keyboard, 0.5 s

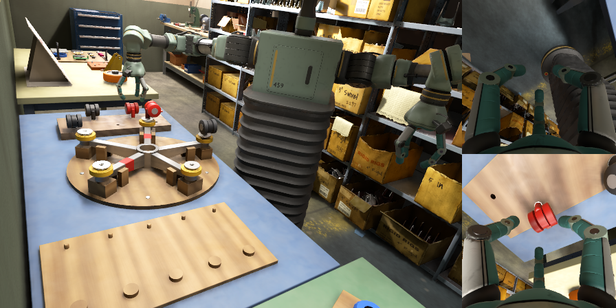R -369 406 1344, 0 100 0, -87 0 50, 72, tips 0 -44 146, 38 22 147, -38 22 146. L 507 303 747, 0 100 0, -93 0 -37, 52, tips 0 34 147, 29 -17 147, -30 -17 147. Base. Camera 523, 5 42 91, 99 -12 0

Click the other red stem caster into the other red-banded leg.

R> a2 f38 s2 x10 thumb 0 5 0 index -4 -3 0 middle 4 -2 0 L> x1
